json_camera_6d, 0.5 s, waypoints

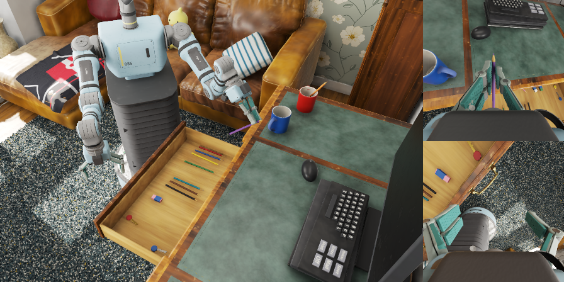R -402 121 1255, 0 70 72, -96 20 -19, 120. L 160 -82 1260, 49 87 9, -60 41 -68, 6. Camera 1139, 0 -70 -72
{"right": {"position": [-0.402, 0.121, 1.255], "rotation": [0.281, 0.689, -0.668, -0.960, 0.204, -0.193], "gripper": 0.120}, "left": {"position": [0.160, -0.082, 1.260], "rotation": [0.629, -0.283, -0.724, -0.601, 0.414, -0.684], "gripper": 0.006}}

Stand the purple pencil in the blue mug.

{"right": {"position": [-0.402, 0.121, 1.255], "rotation": [0.281, 0.688, -0.669, -0.960, 0.204, -0.194], "gripper": 0.120}, "left": {"position": [0.298, -0.206, 1.234], "rotation": [0.379, -0.464, -0.801, -0.616, 0.519, -0.592], "gripper": 0.000}}
